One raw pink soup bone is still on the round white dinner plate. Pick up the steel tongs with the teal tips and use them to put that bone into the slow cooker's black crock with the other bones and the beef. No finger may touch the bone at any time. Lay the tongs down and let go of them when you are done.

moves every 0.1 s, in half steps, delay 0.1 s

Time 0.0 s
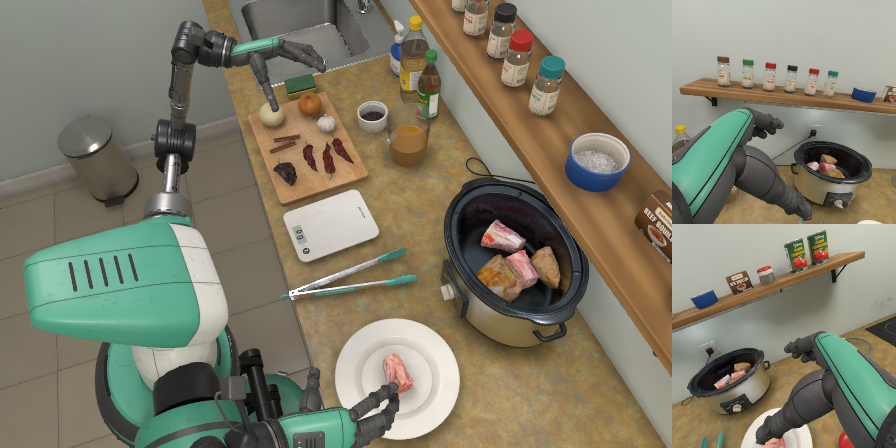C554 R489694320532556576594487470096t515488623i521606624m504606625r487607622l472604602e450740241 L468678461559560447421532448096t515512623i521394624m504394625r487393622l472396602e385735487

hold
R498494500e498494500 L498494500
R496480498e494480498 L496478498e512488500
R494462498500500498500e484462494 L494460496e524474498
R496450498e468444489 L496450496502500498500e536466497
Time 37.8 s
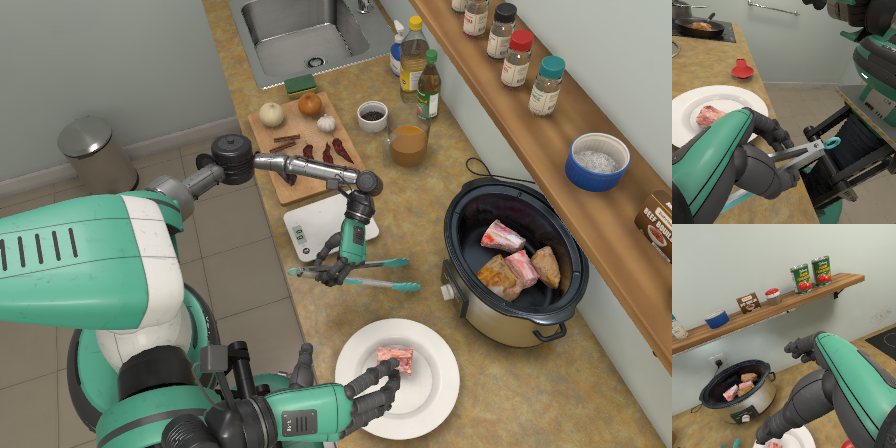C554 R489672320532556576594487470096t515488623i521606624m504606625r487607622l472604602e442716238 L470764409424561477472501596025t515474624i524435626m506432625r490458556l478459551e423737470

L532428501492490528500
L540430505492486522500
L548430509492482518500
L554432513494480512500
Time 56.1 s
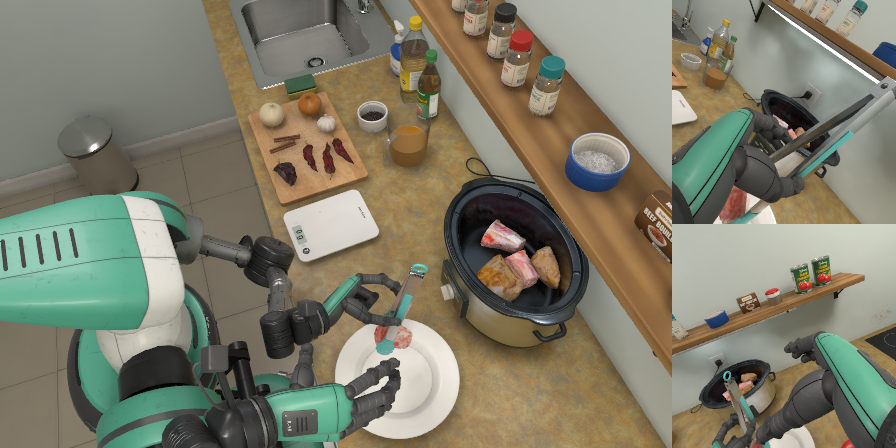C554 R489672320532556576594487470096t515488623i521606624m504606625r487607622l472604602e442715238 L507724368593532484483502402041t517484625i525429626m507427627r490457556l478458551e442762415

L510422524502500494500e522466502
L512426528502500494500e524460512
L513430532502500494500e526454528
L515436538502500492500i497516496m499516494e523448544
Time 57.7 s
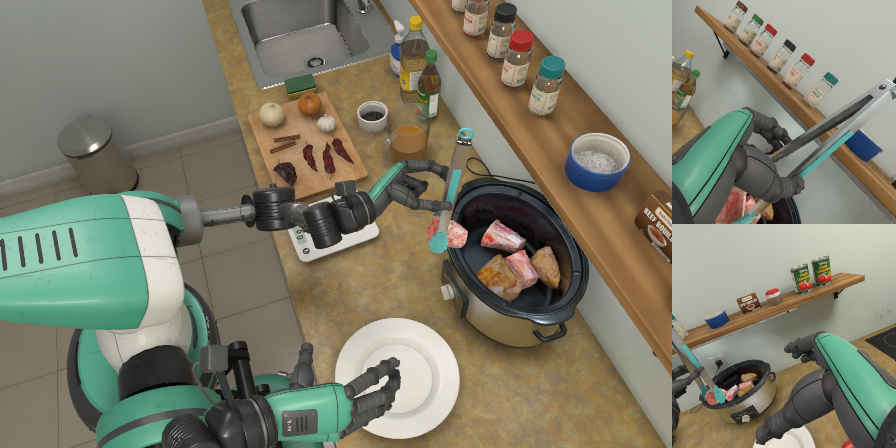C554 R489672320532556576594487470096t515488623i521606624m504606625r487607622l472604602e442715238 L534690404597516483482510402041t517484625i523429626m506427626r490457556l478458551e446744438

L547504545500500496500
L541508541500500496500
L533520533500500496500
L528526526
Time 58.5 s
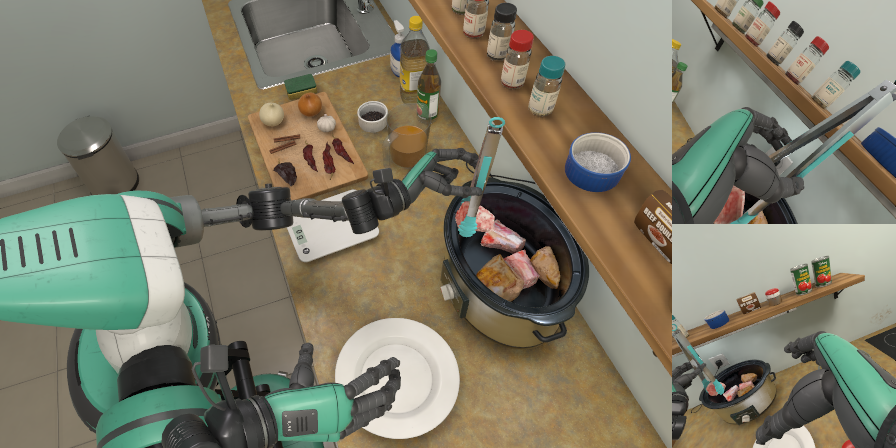C554 R489672320532556576595487470096t515488623i521606624m504606625r487607622l472604602e443716239 L548702415598513483482511402041t516484625i523429626m506427626r490457556l478458551e442749442

L508554506e484528506
L508554506e484526506
L508550506
L508544506t501467492i499515497
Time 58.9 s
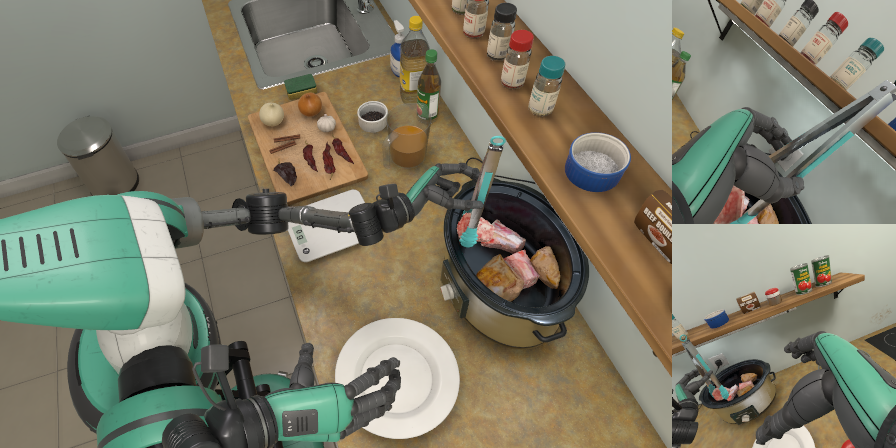C554 R489672320532556576594487470096t515488623i521606624m504606625r487607622l472604602e442715238 L550713417598513483482511402041t516484625i523429626m506427626r490457556l478458551e439755443

L506538504
L504528504
L502518502
L502510502
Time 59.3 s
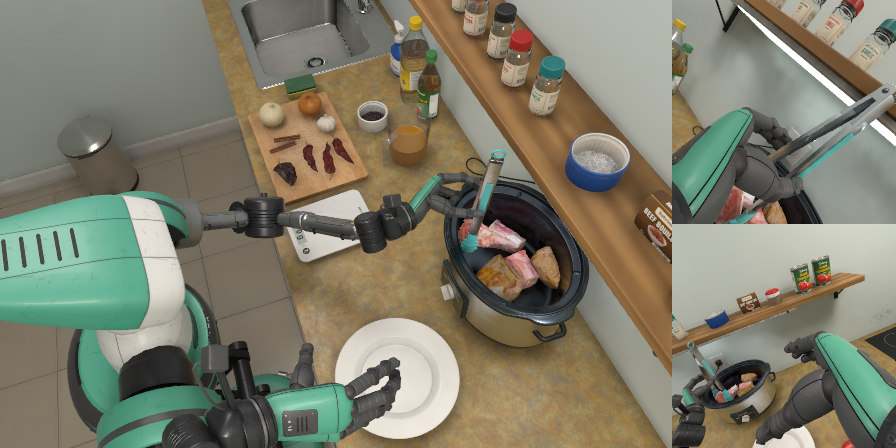C554 R489672320532556576594487470096t515488623i521606624m504606625r487607622l472604602e442715238 L551720418598513483482511402041t515484625i524429627m506427626r490457556l478458551e437757443

hold
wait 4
L498496498
hold
hold
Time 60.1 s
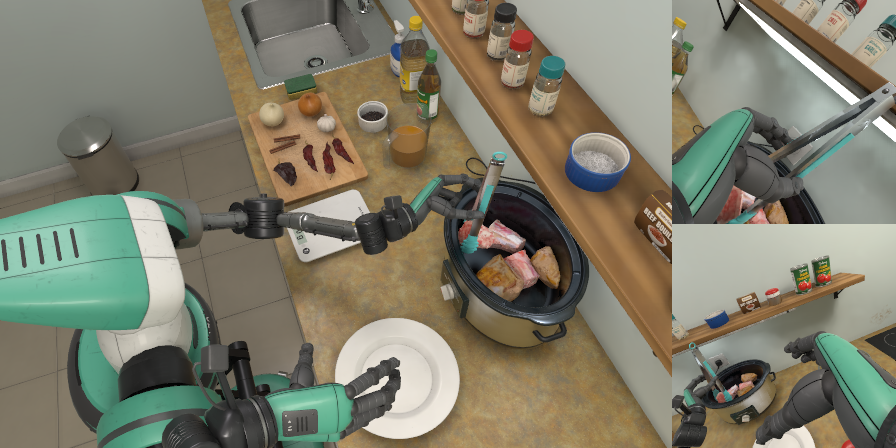C554 R489672320532556576594487470096t515488623i521606624m504606625r487607622l472604602e442715238 L551721418598513483482511402041t515484625i524429627m506427626r490457556l478458551e437758443

L498496500
hold
L498498500
L498502500
L498508500
L498510500
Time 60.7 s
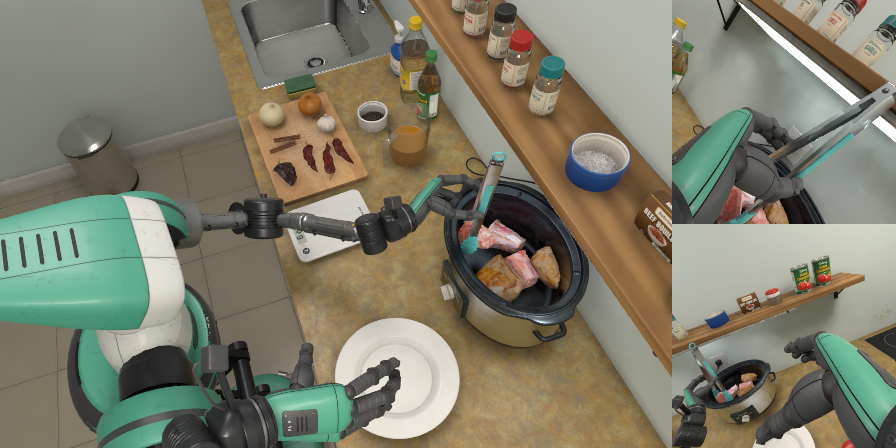C554 R489672320532556576594487470096t515488623i521606624m504606625r487607622l472604602e442715238 L551721418598513483482511402041t515484625i524429627m506427626r490457556l478458551e437758443

L498510500
L498510500
L498510500e496500506
L498510500
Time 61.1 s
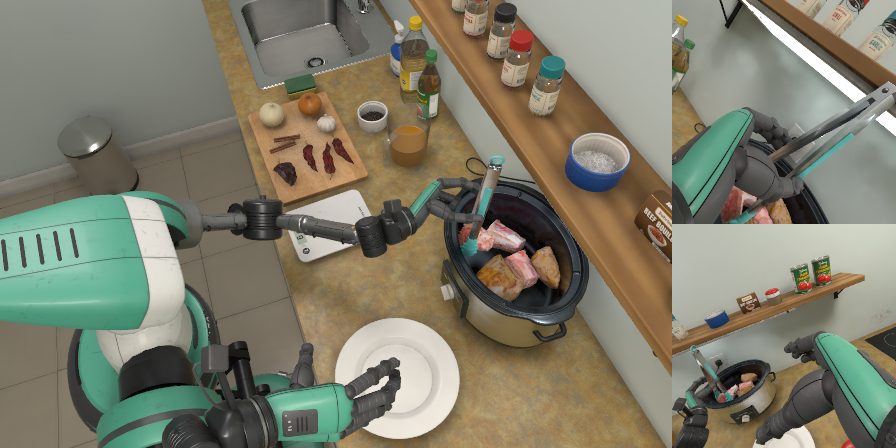C554 R489672320532556576594487470096t515488623i521606624m504606625r487607622l472604602e442715238 L551724418598513483482511402041t515484625i524429627m506427626r490457556l478458551e436759443

L500508500
L500510500
L498510500
L498510500
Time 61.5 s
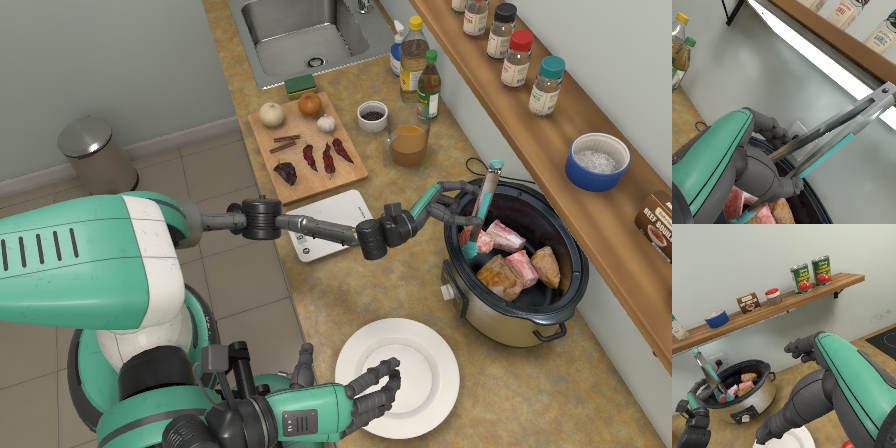C554 R489672320532556576594487470096t515488623i521606624m504606625r487607622l472604602e442715238 L551727418598513483482511402041t515484625i524429627m506427626r490457556l478458551e435760443

L498510500
L498510500
L498510500
L498510500
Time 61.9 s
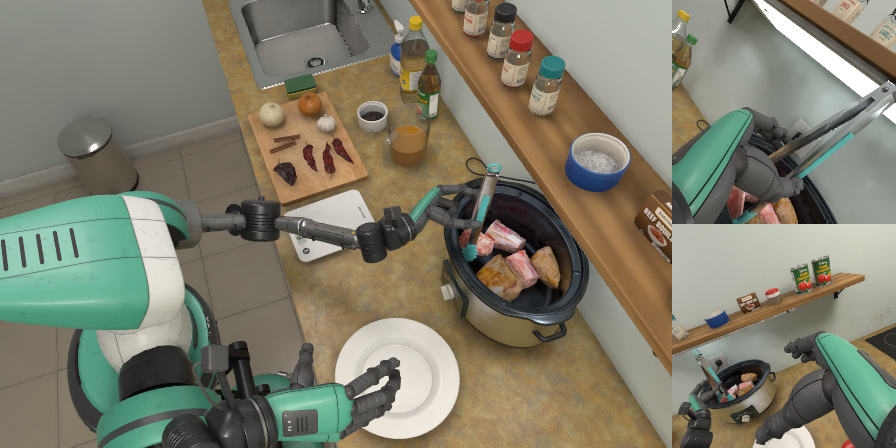C554 R489672320532556576594487470096t515488623i521606624m504606625r487607622l472604602e442715238 L551729418598513483482511402041t515484625i524429627m506427626r490457556l478458551e434761443

L498510500
L498510500
L500508500
L500510500
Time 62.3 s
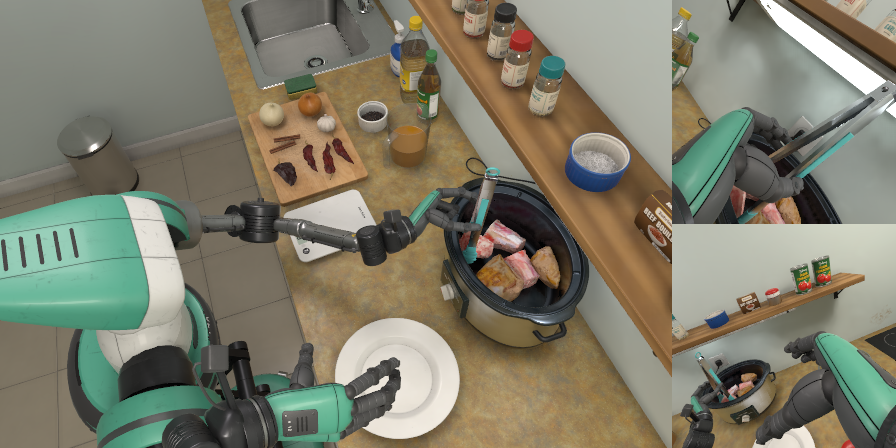C554 R489672320532556576594487470096t515488623i521606624m504606625r487607622l472604602e442715238 L551731418598513483482511402041t515484625i524429627m506427626r490457556l478458551e433762443

L498510500
L498510500
L498508500
L498510500
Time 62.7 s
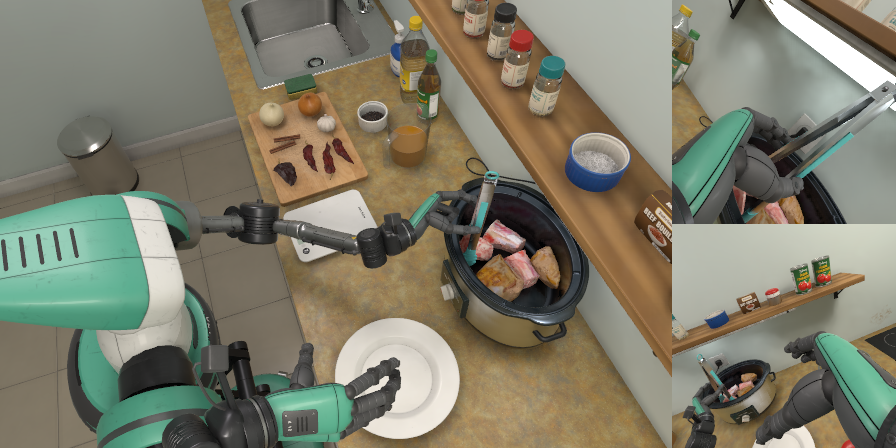C554 R489672320532556576594487470096t515488623i521606624m504606625r487607622l472604602e442715238 L551734418598513483482512402041t516484625i524429627m506427626r490457556l478458551e433763443

L498498500
hold
hold
hold
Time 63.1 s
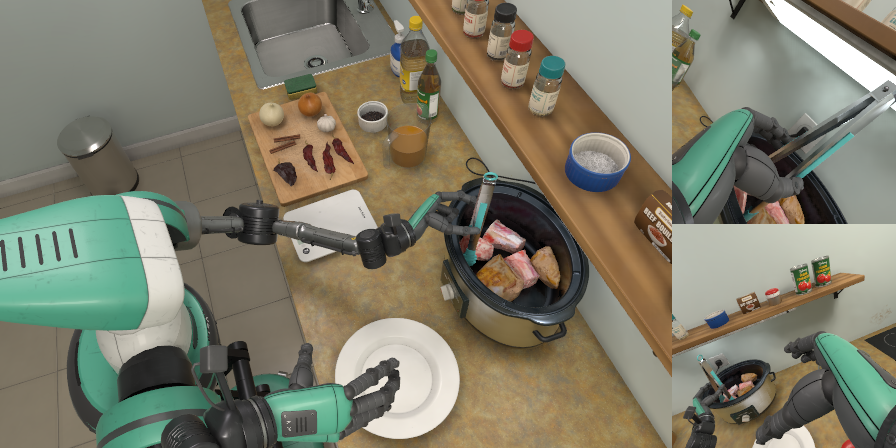C554 R489672320532556576594487470096t515488623i521606624m504606625r487607622l472604602e442715238 L551734418598513483482511402041t516484625i524429627m506427626r490457556l478458551e433763443

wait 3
Lt501472494i499513497m500513496
Lt501476496i499511498m500511497
Lt501479496i499510498m500510497
Lt501480497i499509498
Lt501481497m500509497
Lt498497499
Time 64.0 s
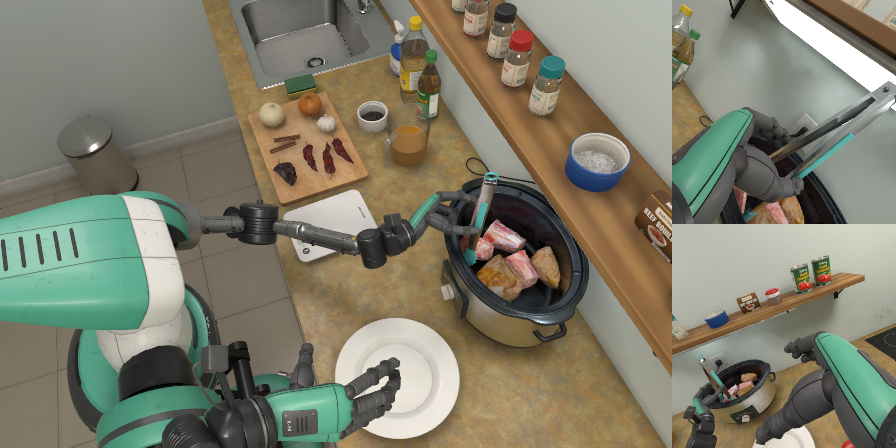C554 R489672320532556576594487470096t515488623i521606624m504606625r487607622l472604602e442715238 L551734418598513483482511402042t515485626i524429627m506427626r490457556l478458551e433763443

Lt498498499i500505499m500505499
hold
Lt500496500i500502500
Lt501495500
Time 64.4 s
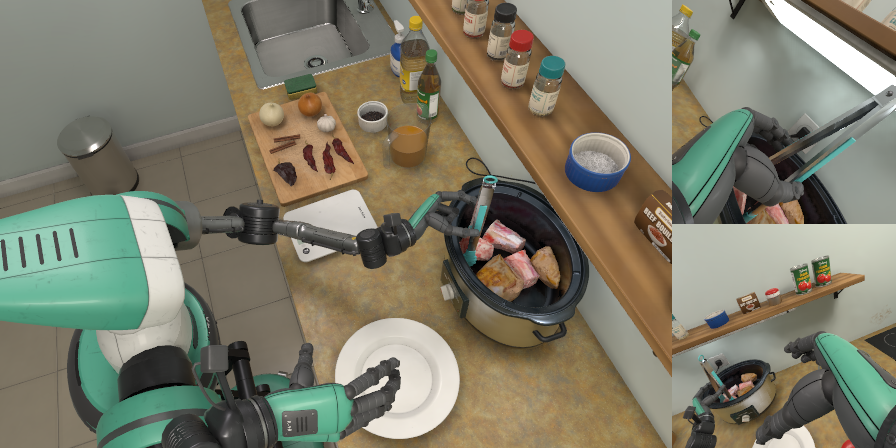C554 R489672320532556576594487470096t515488623i521606624m504606625r487607622l472604602e442715238 L551734418598513483482512402044t513489625i524431626m507429626r490457556l478458551e433763443

hold
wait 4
L500496500t502494499i500505499r500503510l501503508
L500492500t502490499i499507498m500505498r500503507l501503506
L500484500r500501503l501501502
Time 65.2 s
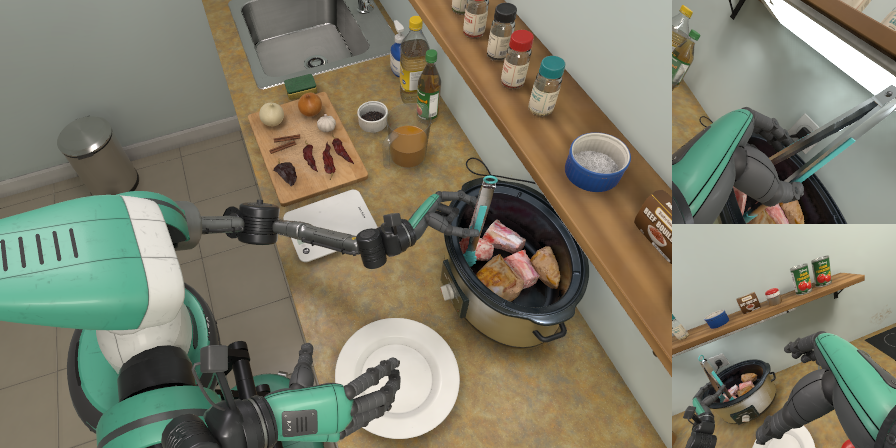C554 R489672320532556576594487470096t515488623i521606624m504606625r487607622l472604602e442715238 L551733418598513483482512402044t514489625i524432626m507429626r490459560l479460555e433763442

L500476500r500500497
L500468500
L500464500r500499497l500499498
L500458500
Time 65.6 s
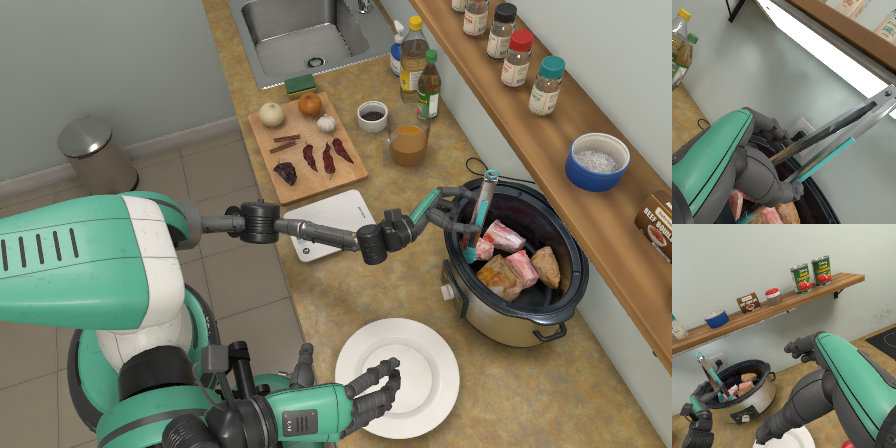C554 R489672320532556576594487470096t515488623i521606624m504606625r487607622l472604602e442715238 L551728418598513483482511402042t514489624i523433625m507431625r490459560l479460555e435761442

L500454500
L500454500t501491499i500505499m500503500r500499499l500500499e514478504
L500456500i500505499m500503500
L500466500t500493499
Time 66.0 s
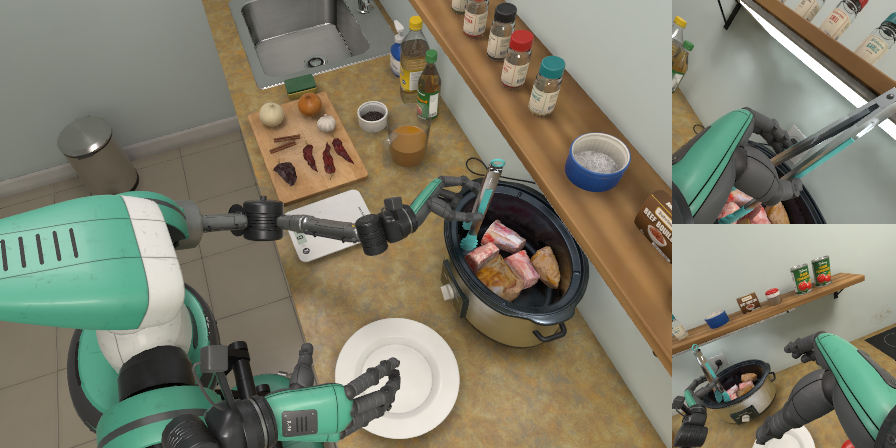C554 R489672320532556576594487470096t515488623i521606624m504606625r487607622l472604602e442715238 L552719418598513483482511402035t514484624i523436625m507433624r490458558l478459553e438757442

L500478500t500493500i500505500m500503500r500500499
L500490500m500503500
Lt501493499i500505499m500504499
Lt502492499i499506499m499505499
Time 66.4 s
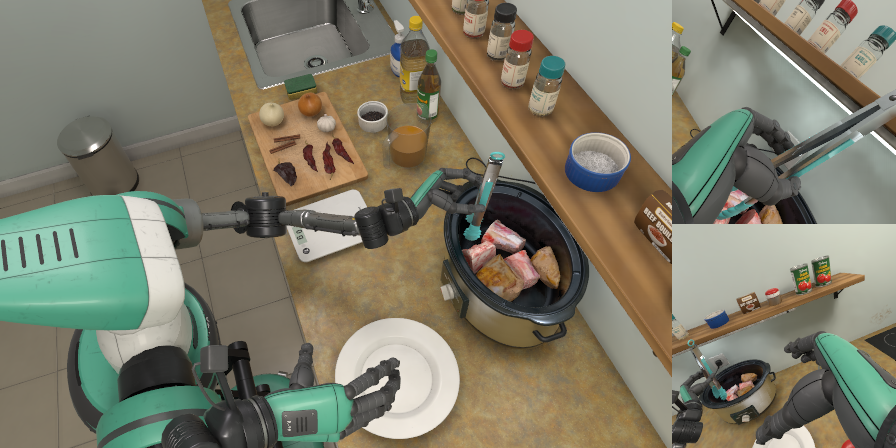C554 R489672320532556576594487470096t515488623i521606624m504606625r487607622l472604602e442715238 L552716418598513483482511402031t513482624i524438626m507435625r490458557l478459552e439756442

hold
hold
Lt501492499i500505499m500503500
L500500500
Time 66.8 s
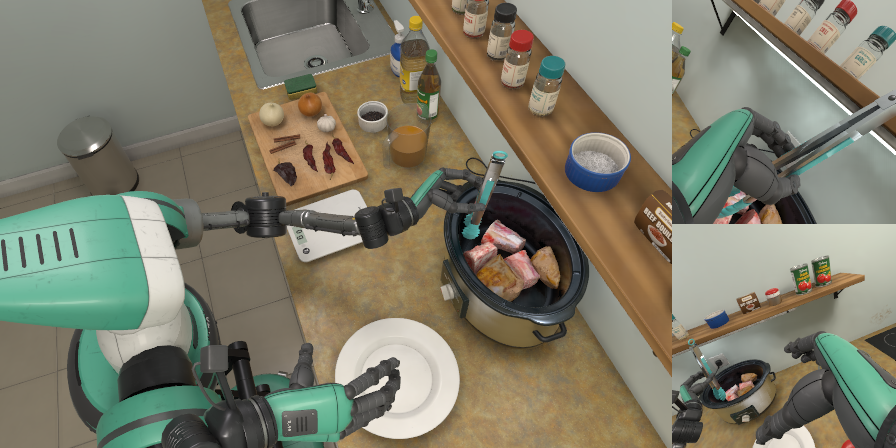C554 R489672320532556576594487470096t515488623i521606624m504606625r487607622l472604602e442715238 L552716418598513483482511402026t513480624i523440626m506438625r490458557l478459552e439756442

hold
Lt502492499i499505499m500503499
hold
hold
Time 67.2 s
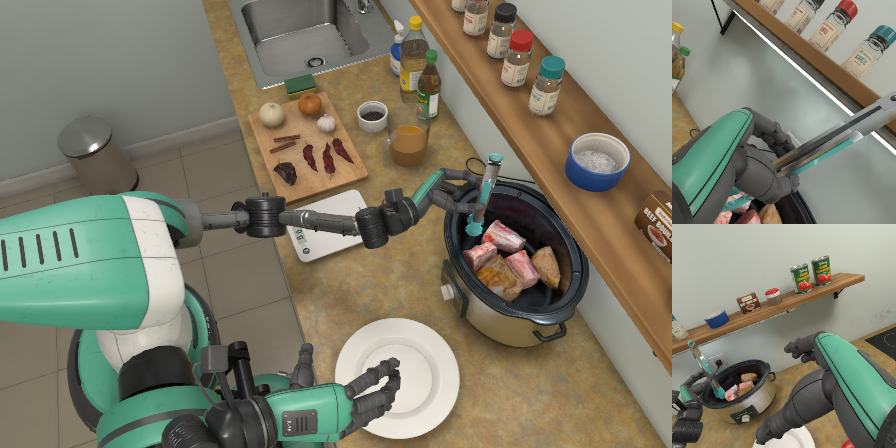C554 R489672320532556576594487470096t515488623i521606624m504606625r487607622l472604602e442715238 L552716418598513483482511402022t513478624i524442626m506439625r490458557l478459552e439756442

hold
L496492500t502489498i499507498m500505499
L492484498t502482496i498510496m500508497
L484468496500502500500r500499499l500499499
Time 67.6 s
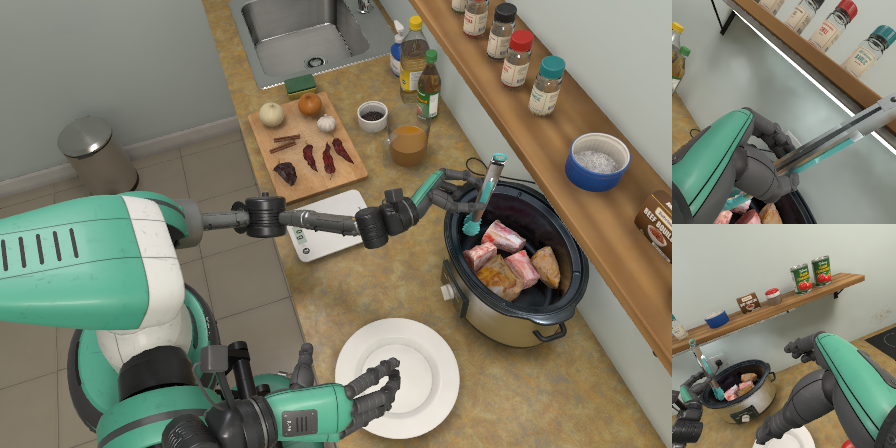C554 R489672320532556576594487470096t515488623i521606624m504606625r487607622l472604602e442715238 L551715418598513483482511402018t513476624i524444625m506441624r490458557l478459552e439755442

L474456494500504500500t502484496i498510496m500507497
L460450491500508500500i499509498e496490520
L448454489500514500500e486494528
L434464491500520500500t503485496i498509497m499506498e473504538
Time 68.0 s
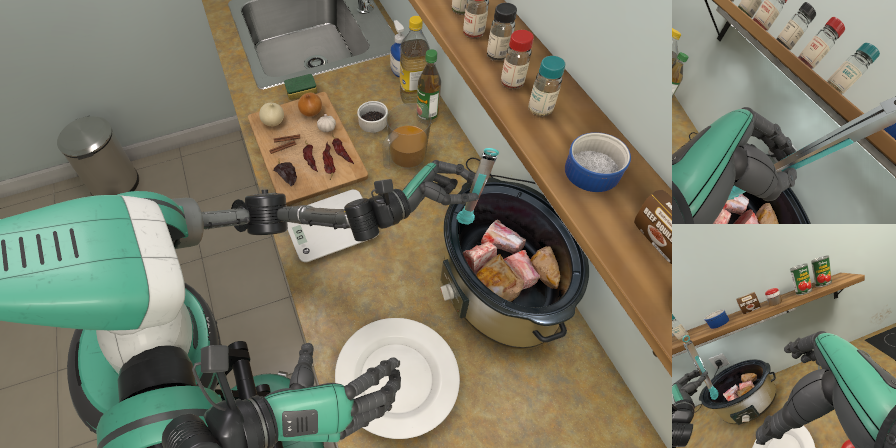C554 R489672320532556576595487470096t515488623i521606624m504606625r487607622l472604602e442715238 L545706416597513479478511403010t513471623i523447625m507445623r490457556l478458552e438754445

L426474491500526500500t504484496i498510497m499508498e459514545
L418490491500534500500e445520555
L414496493502538500500e431520561
L422506495504538500500e425514561
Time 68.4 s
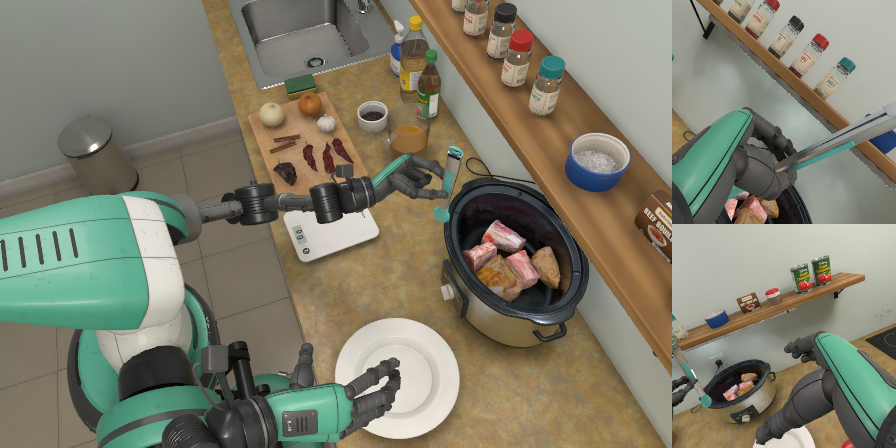C554 R489672320532556576595487470096t515488623i521606624m504606625r487607622l472604602e442715238 L529702414591513460458511410010t513472624i524449626m506446625r490457556l478458551e427757456

L436510497506538500500t503482495l501500499
L454518499510536500500
L468522503514536500500
L482526508516536500500
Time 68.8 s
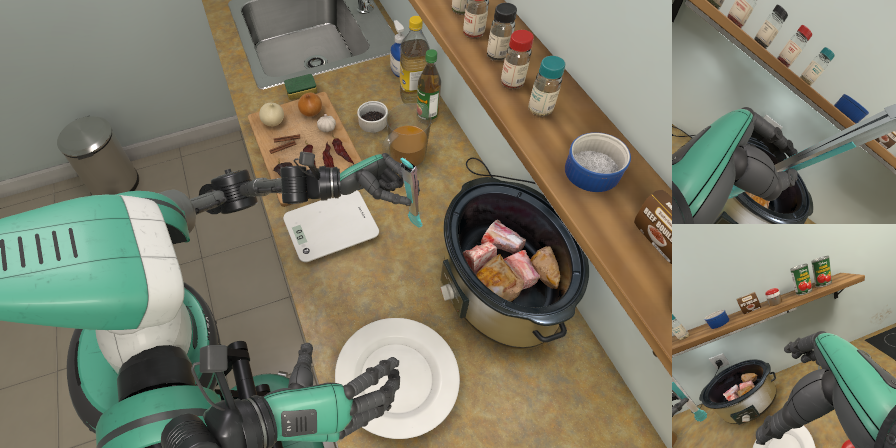C554 R489672320532556576595487470096t515488623i521606624m504606625r487607622l472604602e442716238 L517705413577517439437517424010t513472624i524449626m506446625r490457556l478458551e412757467

L488530510518534498500
L492530512518532498500
L492530512518532498500
L492526514518532498500
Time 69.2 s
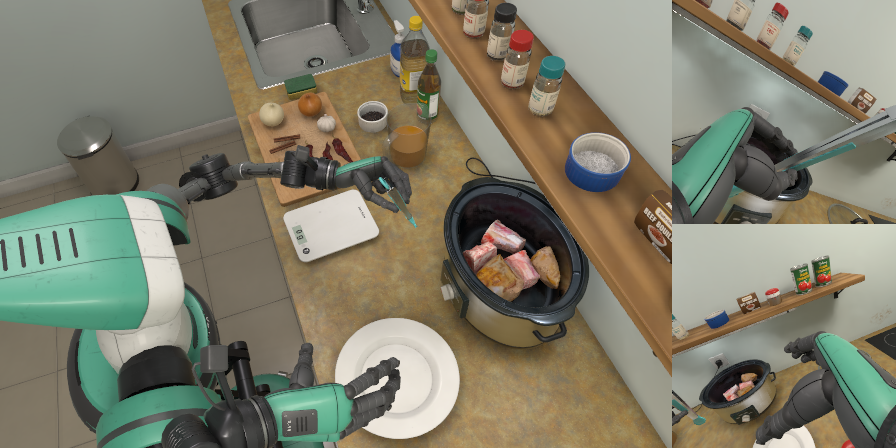C554 R489672320532556576595487470096t515488623i521606624m504606625r487607622l472604602e442716238 L514712414560525425421526445010t513472624i524449626m506446625r490457556l478458551e401750476

L492528512520532500500
L494528512520532500500e478444526
L494528514518532498500e490464514
L496528512518530498500t505482495i497509496e502492502
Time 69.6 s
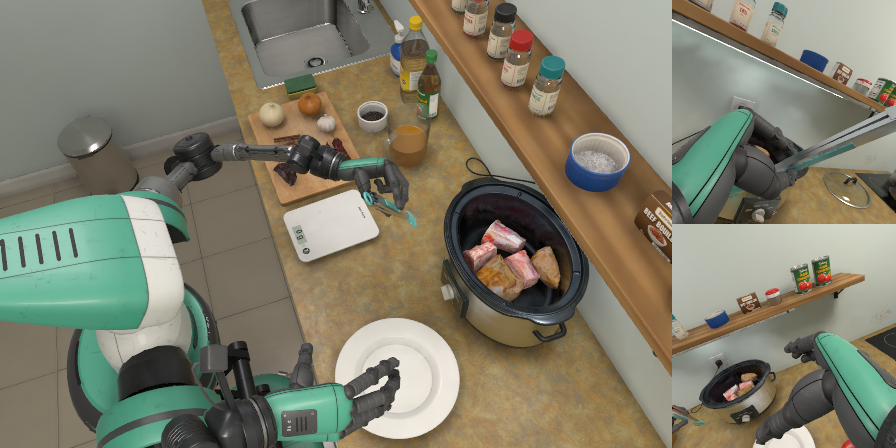C554 R489672320532556576594487470096t515488623i521606624m504606625r487607622l472604602e442715238 L511719415541537417410533470010t513472624i524449625m506446625r490457556l478458551e396740481

L494528506520532498500e516514492
L492528502520534498500e524522488
L492528504520536498500
L492528504520534498500
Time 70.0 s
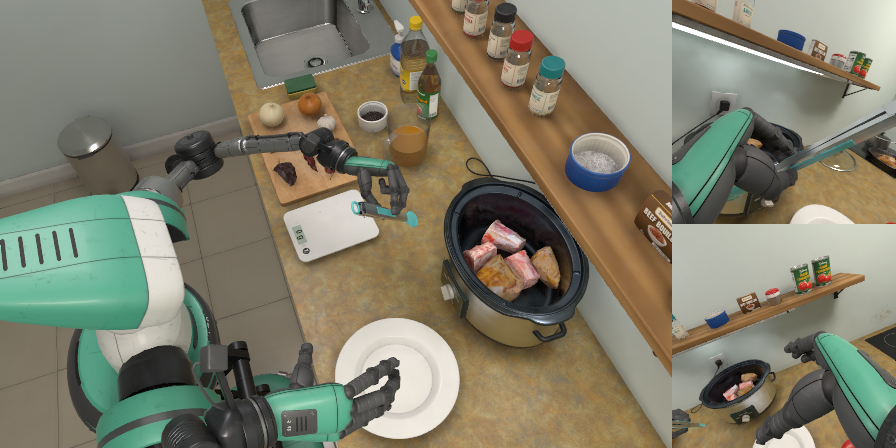C554 R489672320532556576594487470096t515488623i521606624m504606625r487607622l472604602e442715238 L509725417525547415407536493010t513472624i524449625m506446625r490457556l478458551e399742480

L492526504520532498500
L492528504520532498500
L492528504520534498500
L492530502520534498500
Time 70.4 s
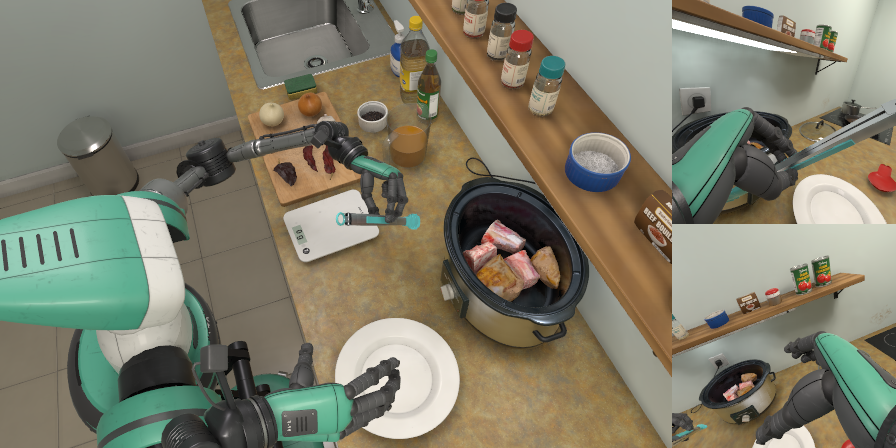C554 R489672320532556576594487470096t515488623i521606624m504606625r487607622l472604602e442715238 L507733418503560420410536524010t514472624i524449625m506446625r490457556l478458551e408745476

L492530502520534498500
L492530502520532498500
L492528502520532498500
L492530502520532500500
